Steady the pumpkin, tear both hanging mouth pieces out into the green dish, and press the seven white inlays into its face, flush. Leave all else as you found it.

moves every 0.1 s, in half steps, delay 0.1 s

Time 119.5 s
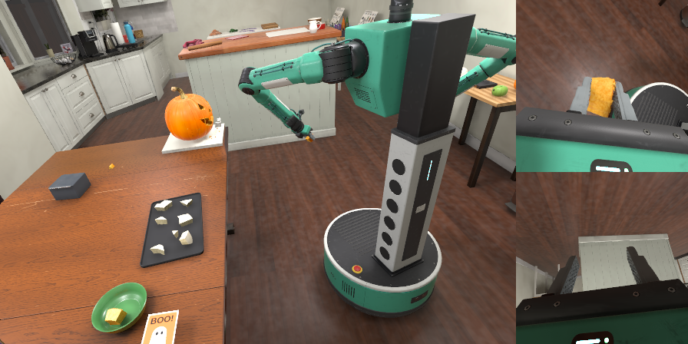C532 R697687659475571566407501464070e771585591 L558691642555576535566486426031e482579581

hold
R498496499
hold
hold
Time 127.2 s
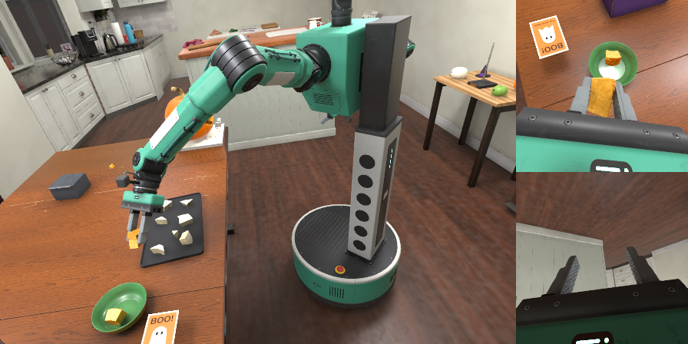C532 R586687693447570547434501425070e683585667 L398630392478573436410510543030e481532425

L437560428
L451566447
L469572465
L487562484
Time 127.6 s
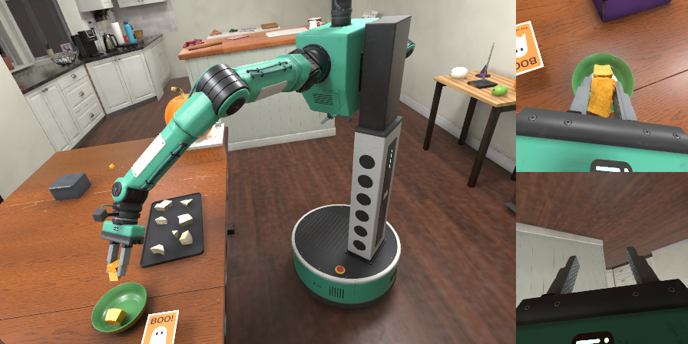C532 R586687693447570547434501425070e683585667 L387642380478574436410510542030e471544428

L498546495
L504524500
hold
hold
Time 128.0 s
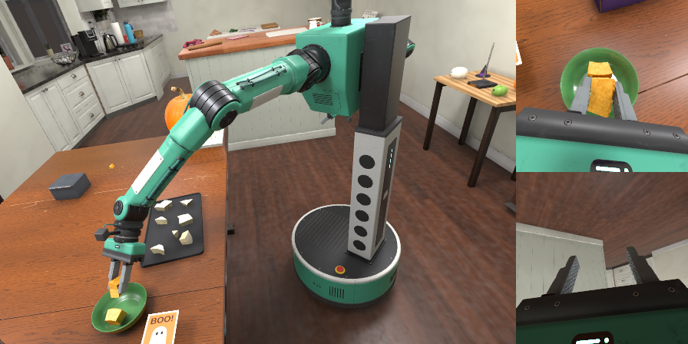C532 R586687693447570547434501425070e683585667 L385653378477573436410509543030e466551431

L502496501
hold
hold
L503496499
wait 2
L503516497
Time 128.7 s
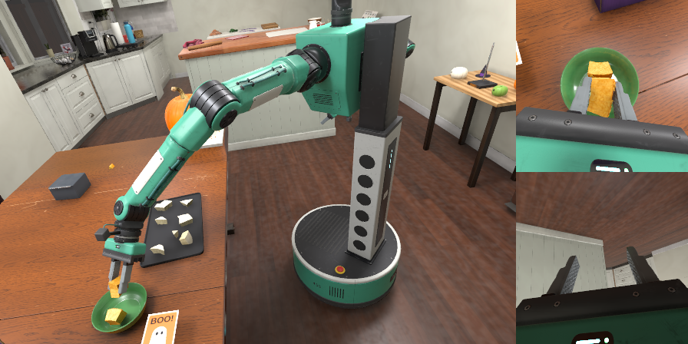C532 R586687693447570547434501425070e683585667 L385653378477574436410509543030e466551431

L505536498
L505548498
L505544498
L504534500
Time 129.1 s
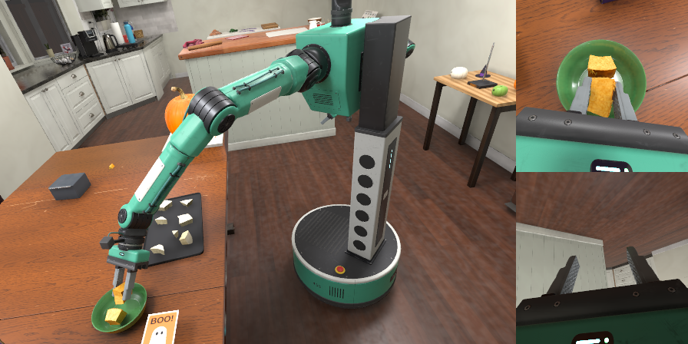C532 R586687693447570547434501425070e683585667 L385661377477574436410509543030e463556433

L504524500
L503518499
L502514501
L502508501
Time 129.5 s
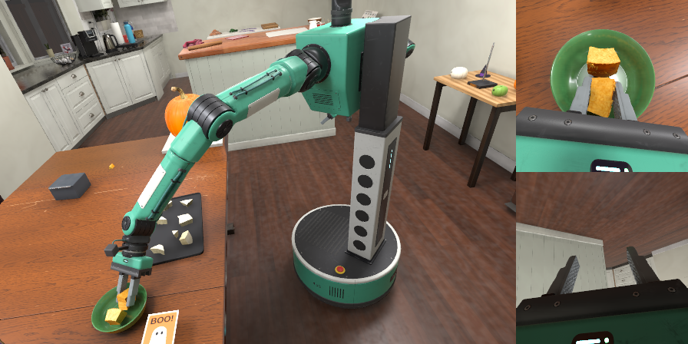C532 R586687693447570547434501425070e683585667 L386667377477574436410509543030e461561435

hold
hold
hold
L502496501500500500510
L502496501500500500508
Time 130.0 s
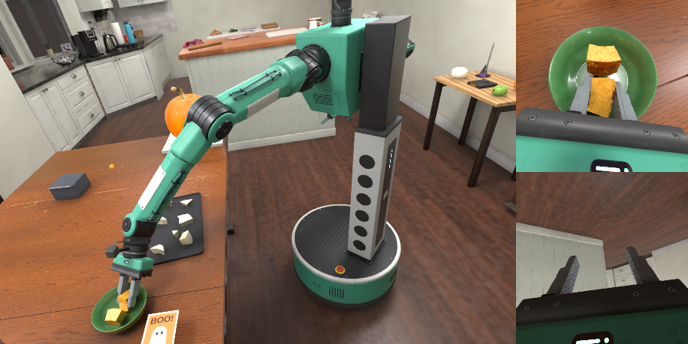C532 R586687693447570547434501425070e683585667 L386667377477574436410510543034e460562436

hold
hold
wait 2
L507474509500500500497
L512450523
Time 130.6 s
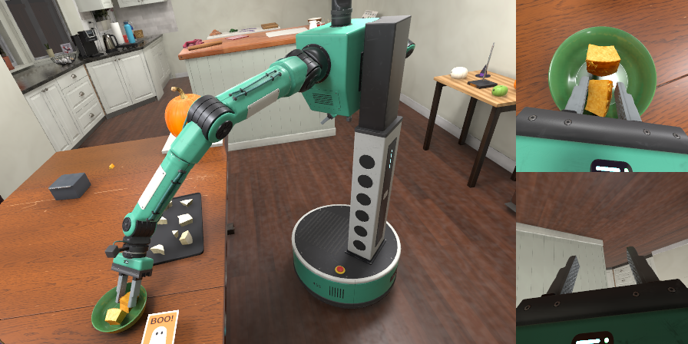C532 R586687693447570547434501425070e683585667 L386667377478574436410510543035e461560435

L518424540501506498500
L520418556501516492500
L521442568504536484500e550436469
L520480576507556479500e543452477
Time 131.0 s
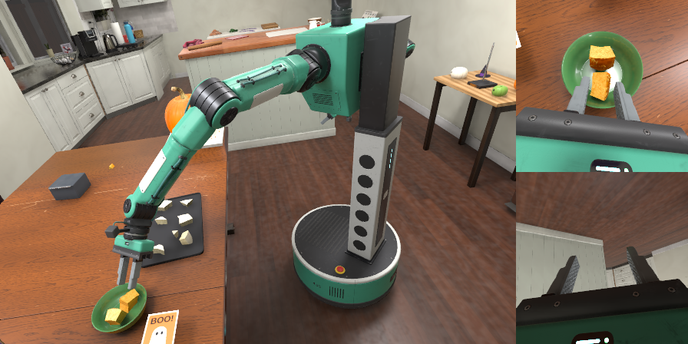C532 R586687693447570547434501425070e683585667 L389652387475575438414513550035e470545428

L519498582508566475500
L519500584508568475500
L519496584508568477500
L520494585505570478500
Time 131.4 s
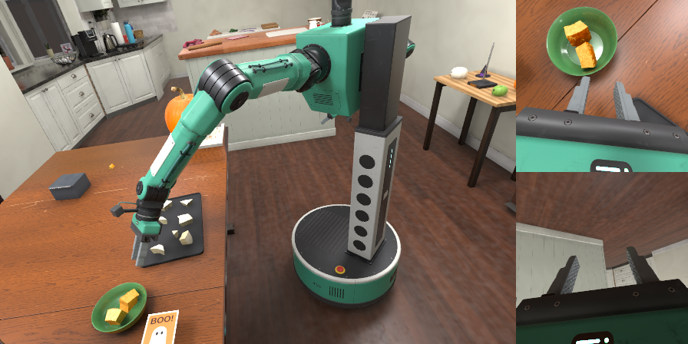C532 R586687693447570547434501425070e683585667 L393651404464583457449521584035e477536426

L518492586504570480500
L516492585505570483500
L513494582504568484500
L511498572504562486500
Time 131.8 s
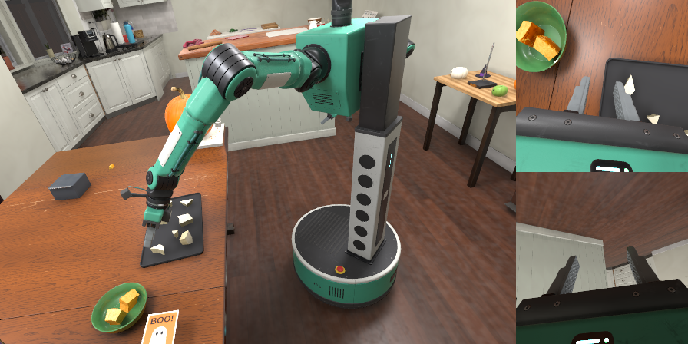C532 R586687693447570547434501425070e683585667 L396650420461589476493522597035e479531426

L498518545504540491500
L489534515
L490528502503504499500
hold
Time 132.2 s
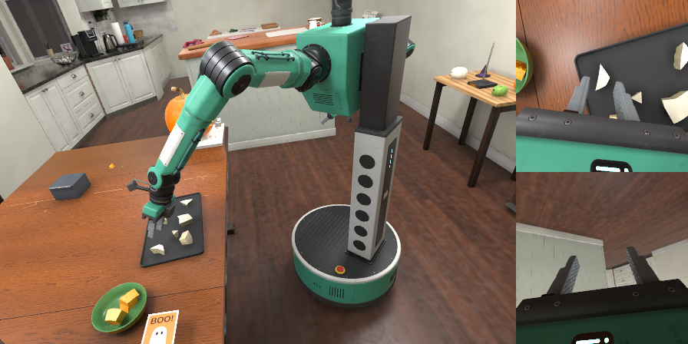C532 R586687693447570547434501425070e683585667 L396654430462592490524520595035e476532427

hold
hold
L503498499
hold
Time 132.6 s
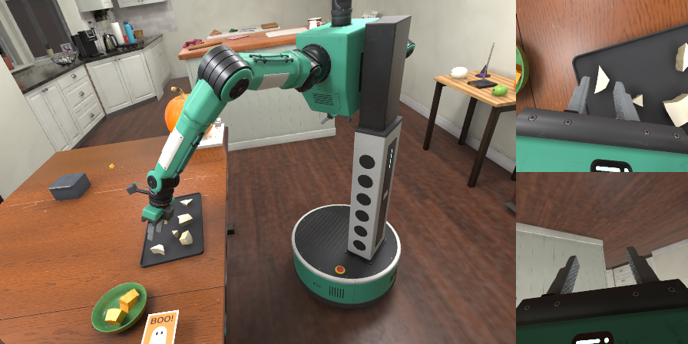C532 R586687693447570547434501425070e683585667 L395655430462592491524519595035e476533427

L501500498
hold
hold
hold
L500516500
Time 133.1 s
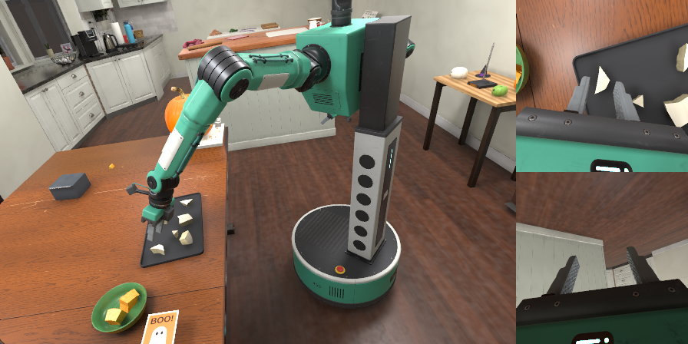C532 R586687693447570547434501425070e683585667 L395655430462592491524519595035e476533427

L496534498502502501500
L494548498506502502500
L493548497506502502500
L494538498
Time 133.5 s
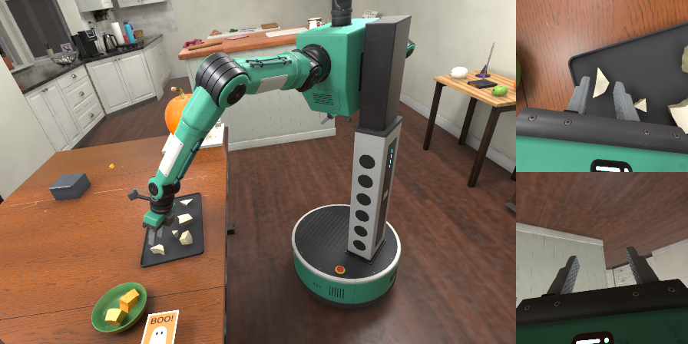C532 R586687693447570547434501425070e683585667 L394661430461592493525518595035e473537428

L494526499502500501500
hold
L501500498
hold
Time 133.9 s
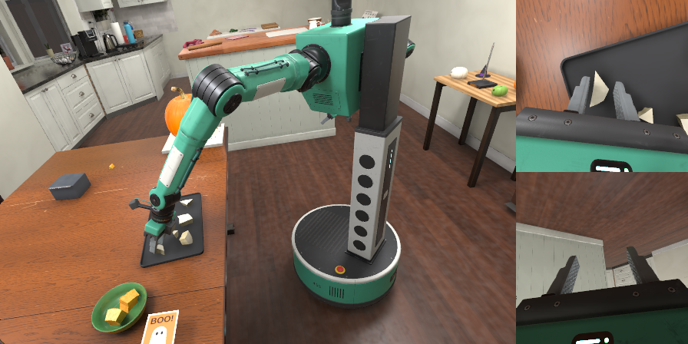C532 R586687693447571547434501425070e683585667 L393668429461592495525516595035e470542429

hold
L502498501500500500484
hold
hold
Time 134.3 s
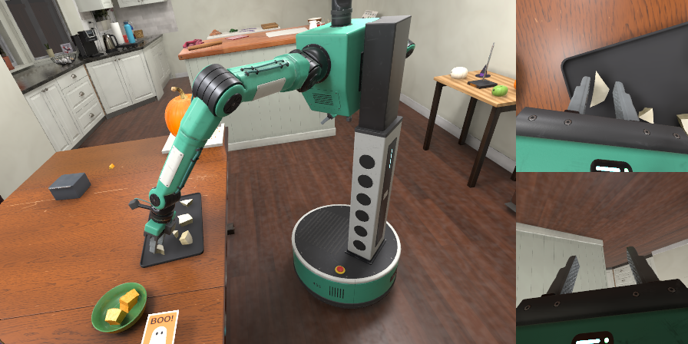C532 R586687693447570547434501425070e683585667 L393668429461592495525516595024e470542429

hold
hold
L503498499500500500497
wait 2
L503472499500500500496
L503444503500500500508
L510418522e539448486
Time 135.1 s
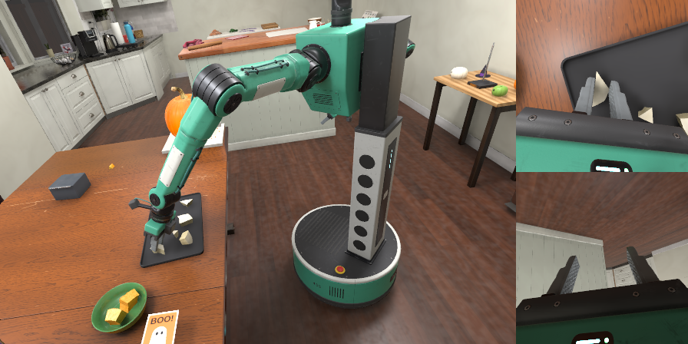C532 R586687693447571547434501425070e683585667 L393666429461592495525516596022e471541429

L519406547
L530408573
L537416592
L537420601
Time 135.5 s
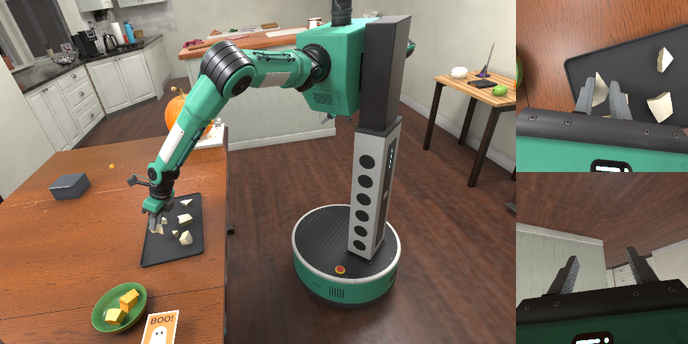C532 R586687693447570547434501425070e683585666 L397646441461592494525516595022e481526427

L536420600e537466494
L537424596
L535430587
L528446566
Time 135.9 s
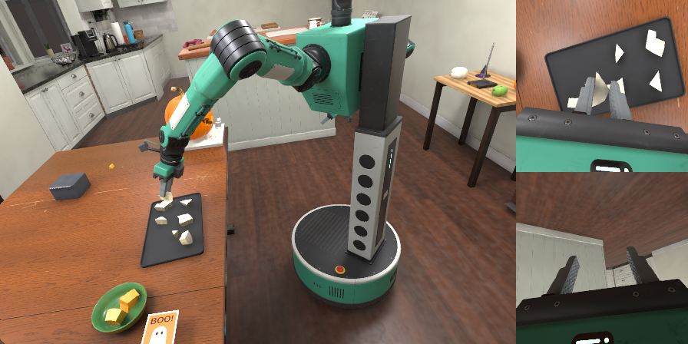C532 R586687693447570547434501425070e683585667 L404631459461592494525516596022e486520426

L519464547
L509482524
L503492508
hold
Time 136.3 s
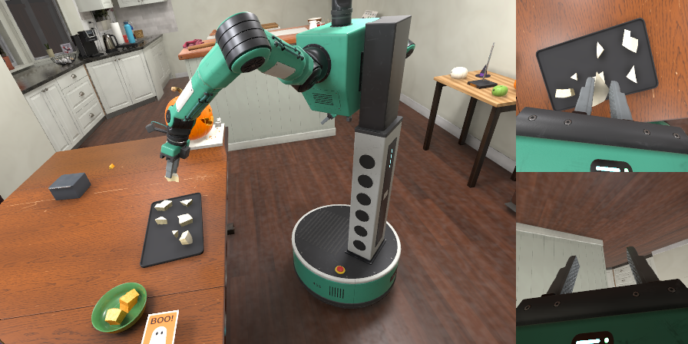C532 R586687693447570547434501425070e683585667 L408623470461592494525516596022e489518426

hold
B500499501
B503495507
B509486517
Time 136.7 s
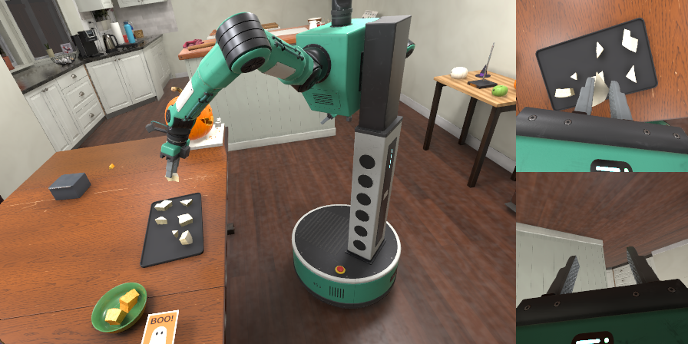C532 R586687693447570547434501425070e683585667 L408623470461592495525516596022e489518426

B515475529
B521466540
B527459550
B531452557
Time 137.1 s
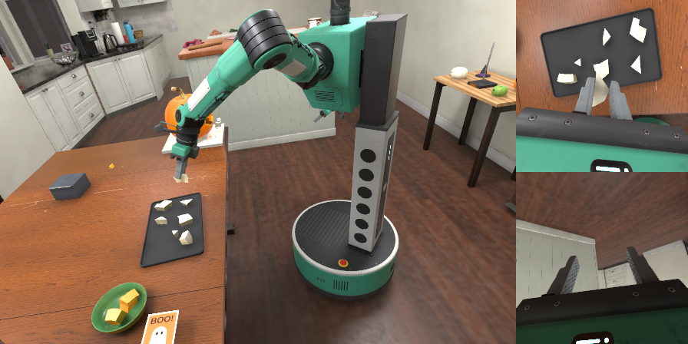C532 R571687709442570541443501418070e670585695 L421623466462592490513516598022e506518432

R500500500 B534448563
B536445567
B537445568
B536446566
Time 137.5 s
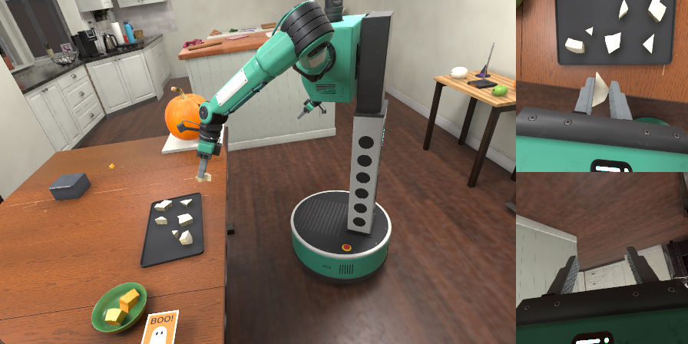C532 R546687728436570530458501409070e650584725 L439623464464592484497516599022e525518442

L500500500 B534449562
B530453556
B525460548
B520469538
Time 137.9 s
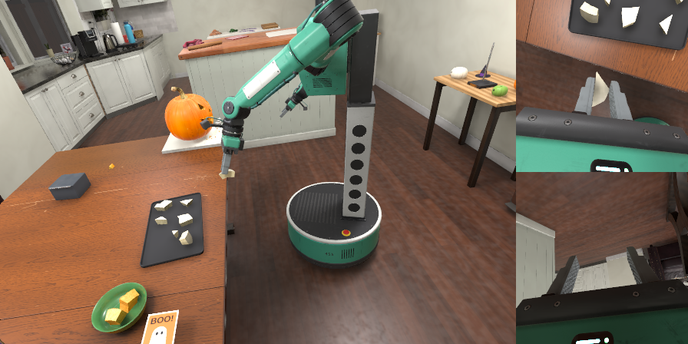C532 R514687746431571517476500403070e612584767 L459623466468592477478516596022e551518463

B514479526
B507489513
hold
hold
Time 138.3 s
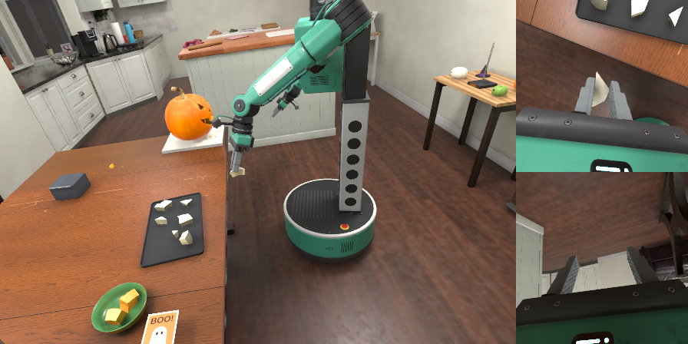C532 R505687748431571514481501402070e602584775 L464623466469592476473516595022e557518469

hold
hold
hold
hold
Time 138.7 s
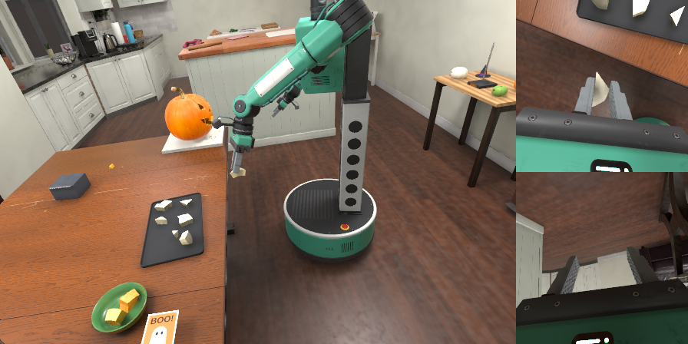C532 R505687748430570514481501402070e602584775 L464623466469592476473516595022e556518469

hold
R499496497497500501500 L501500503502502501500
R481488488488504502500 L496504524509508504500
R459476478476510501500 L489510552518514510500
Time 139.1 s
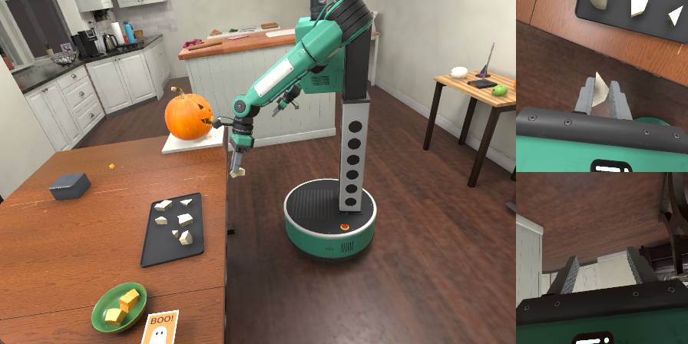C532 R505686748430571513481499402070e602584775 L464623467468592477474515595022e556518469

R435460464461514501500 L481518585529524514500
R416448453447518501500 L476524612536532518500
R402440443442522499500 L473526625541538522500
R399436442439522496500 L471524633543540523500
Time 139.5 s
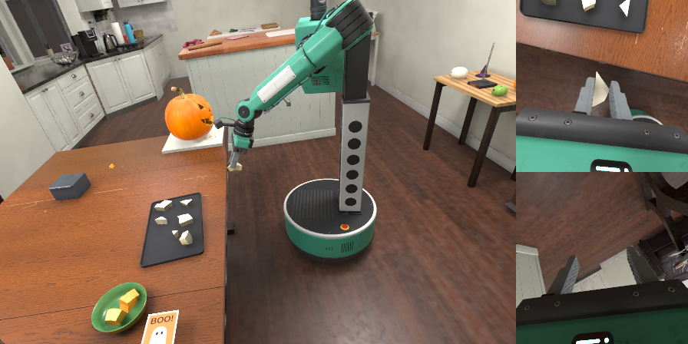C532 R490678740430572499469469410070e596585776 L460628486457590504492492599022e556521467

R402438443440520492500 L473520630538540523500
R406440445441520490500 L476518627532538522500
R406438445441520486500 L478516628529538523500
R404438444440518483500e430536492 L478514632529540523500
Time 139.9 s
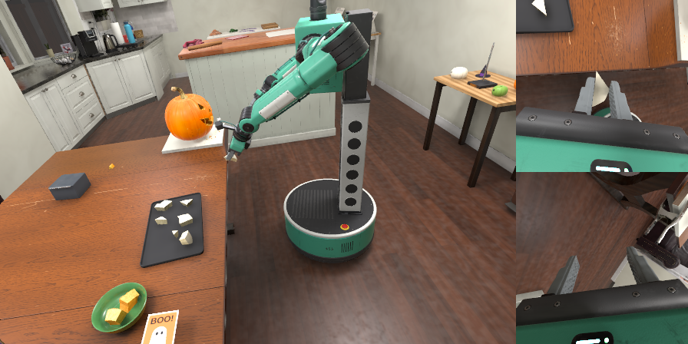C532 R468665727433571478454437437070e583589777 L454632513450577540523468592022e553534463

R401434441438518478500 L477512636527542524500
R404434440439518474500 L478510632521540526500
R404432440443516471500 L479508630517536527500
R405432438444514468500 L479504630514534528500
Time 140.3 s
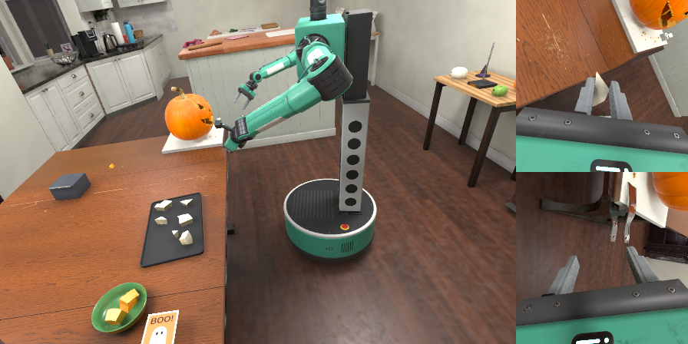C532 R444650714441566454434428480070e562600773 L449636545454557568557460572022e539555461

R410434442447512466500 L482502625511530526500
R416438447451512466500 L482500614507524525500
R420442448456510466500 L485498611503520523500
R414436446456508461500 L484496619502518527500
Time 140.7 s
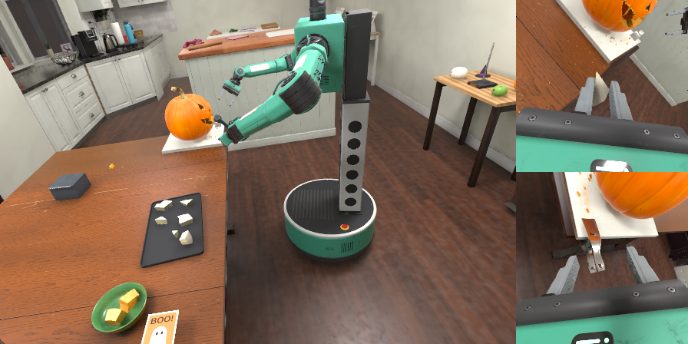C532 R425637702453559435417445511070e541608764 L445636570459545579576468557022e518562465

R410432442453506456500 L482496625499516528500
R408430441455506453500 L480494624496512529500
R410434440461504453500 L480488624496506529500
R418444437466502457500 L481484622494498530500
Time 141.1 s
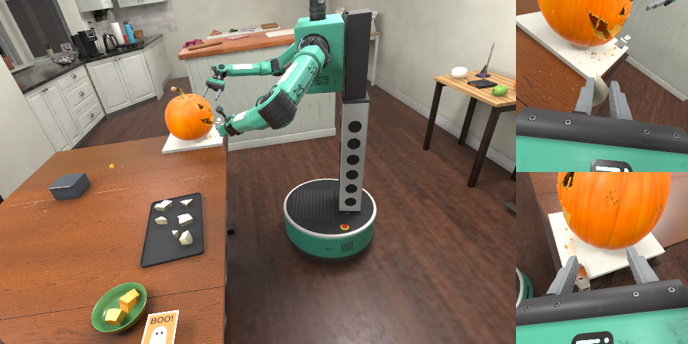C532 R405623689468548418405483526070e515607749 L440636597459538583585485550022e503579474

R437466438475500467500e410472427 L479480621491490531500e448612571
R464492446 L477476621489484530500e446614586
R487508464 L478470619489476530500e443610604
R498508484500502500500 L477464616487466531500e440608626
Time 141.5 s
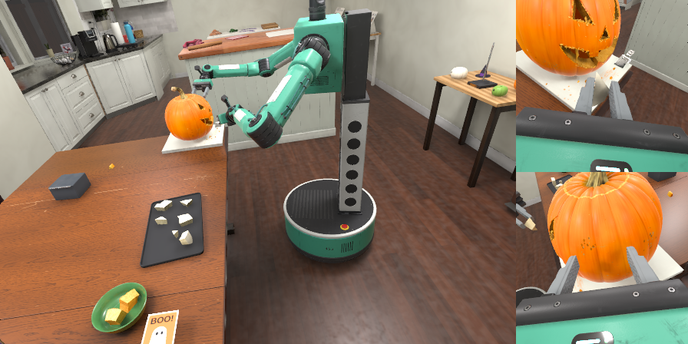C532 R396620678475542413404500527070e502604738 L435631622443533575581507558022e491602492

L476456613484456532500e443610654
L475452605485448530500e449602681
L478446597486440529500
L482444584486436527500
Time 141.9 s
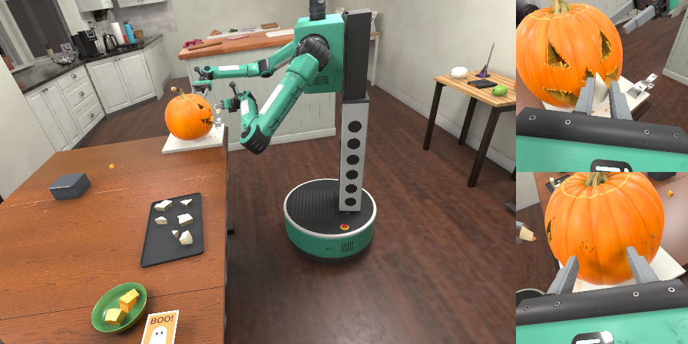C532 R395620677475542413404500528070e502604737 L430622645415525546552530580022e481623528

L485444570485436524500
L485450556487438521500
L481464540491450516500
L471486516495472511500
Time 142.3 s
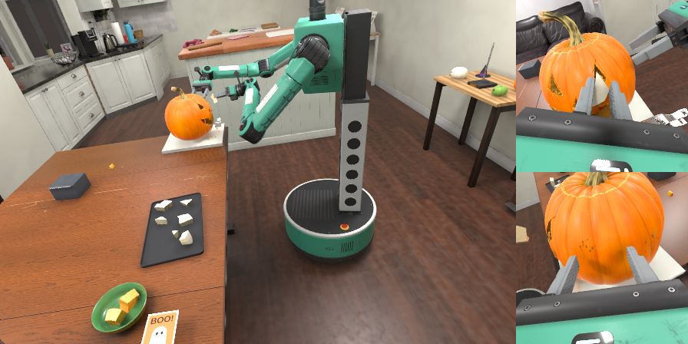C532 R396620678475542413404500528070e502604737 L426613657401514504510543590022e478628565

L473502497499488506500
L484502491
hold
hold
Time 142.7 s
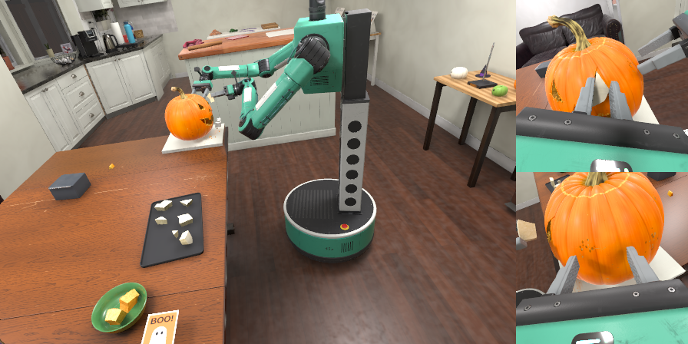C532 R395620678475542413404500528070e502604737 L422614657401512499504543590022e477627567

hold
hold
hold
L499496497
hold
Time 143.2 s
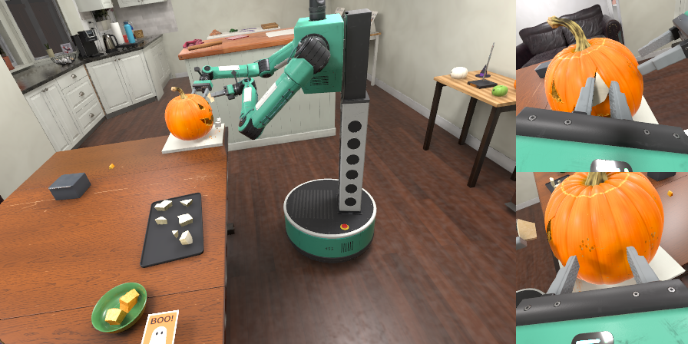C532 R396620678475542413404500528070e502604737 L422614658401511499504543590022e477627567

hold
L502498496
hold
R502498496
R498504488
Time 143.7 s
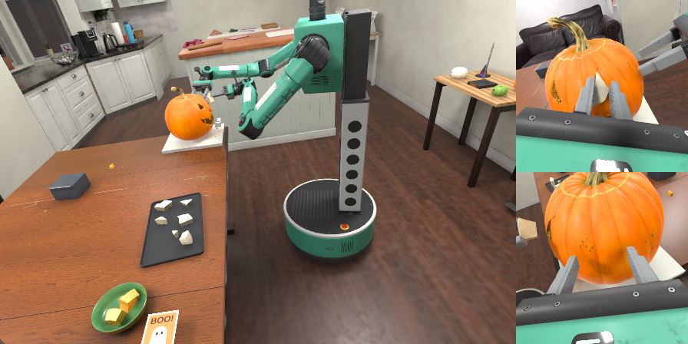C532 R396620678475542413404500528070e502604737 L422613657401511499504543590022e477627567

R495510481
R495512476
R496508479
R499504487
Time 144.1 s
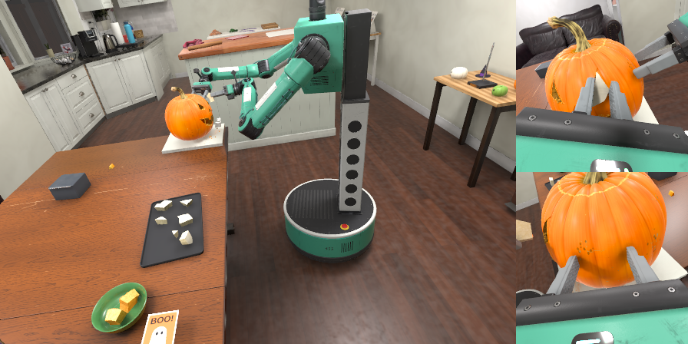C532 R394622675475542413404500528070e501605735 L422613657401511499504543590022e477627567

hold
hold
R501502492 L489508495499500502500
R501500494 L481516494
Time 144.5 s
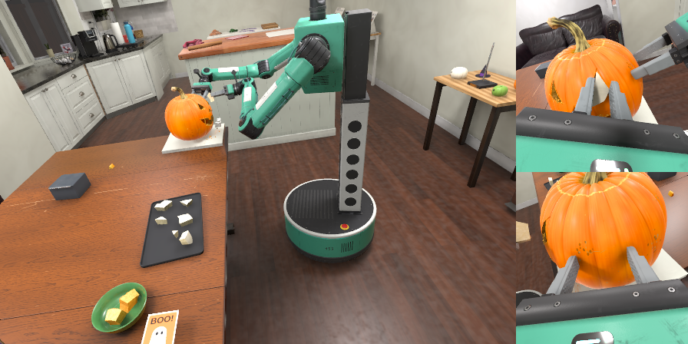C532 R394622675475542413404500528070e501605735 L422613658401511499504543590022e477627567

R501500494 L481514494499502502500
R501500494 L487508495
L489506495
L490504493
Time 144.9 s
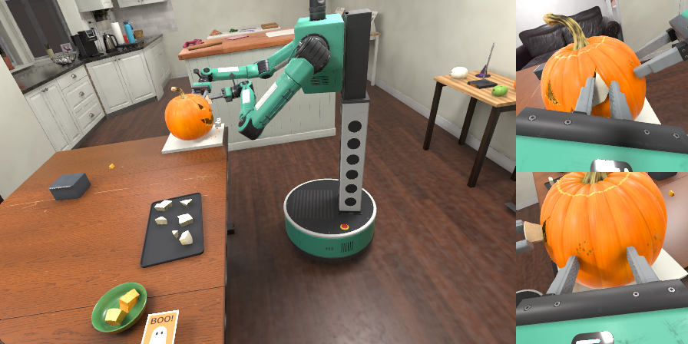C532 R394622675475542413404500528070e501605735 L418616657401510500504544590022e477627565

L493502495
hold
hold
hold
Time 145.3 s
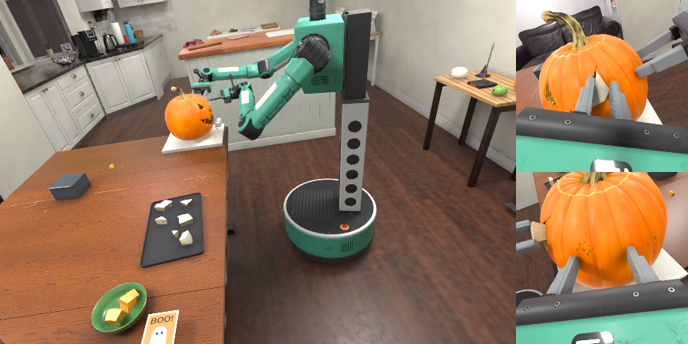C532 R394622675475542413404500528070e501605735 L417617657401510500504544590022e476627565

L500500496
L494502493
L492504492
L492504492
L496502494
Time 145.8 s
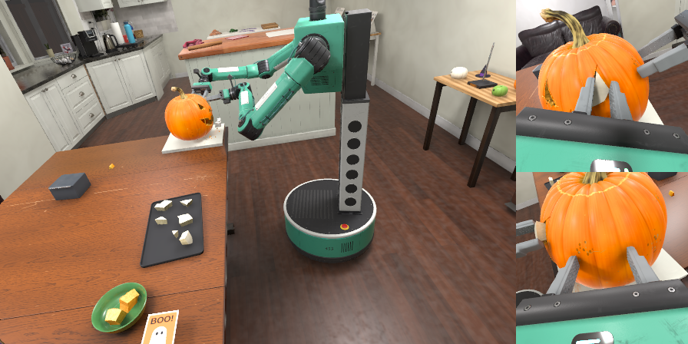C532 R394622675475542413404500528070e501605735 L415618656401510500505544590022e476627564

hold
hold
L501500498501500498528
hold
L502498496
